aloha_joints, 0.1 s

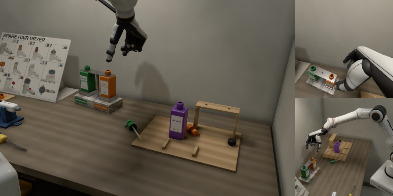R joints -12 28 91 35 33 -37, 731 271 1067, -9 37 -92, 97 25 1, 61, tips 21 13 179, 25 124 181, 7 66 135, -14 57 93, -30 56 85. Torso joints 583. Base. Camera 61 -552 1306, 67 65 -37, 71 -71 4
[-0.211, 0.496, 1.584, 0.619, 0.581, -0.642, 0.45, 0.021, 0.013, 0.179, 0.025, 0.124, 0.181, 0.007, 0.066, 0.135, -0.014, 0.057, 0.093, -0.030, 0.056, 0.085, 0.583, 0.000, 0.000, 0.000]

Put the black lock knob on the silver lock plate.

[-0.211, 0.496, 1.584, 0.619, 0.581, -0.643, 0.97, 0.022, -0.016, 0.176, 0.034, 0.147, 0.178, 0.008, 0.141, 0.180, -0.014, 0.057, 0.093, -0.030, 0.056, 0.085, 0.583, 0.000, 0.000, 0.000]
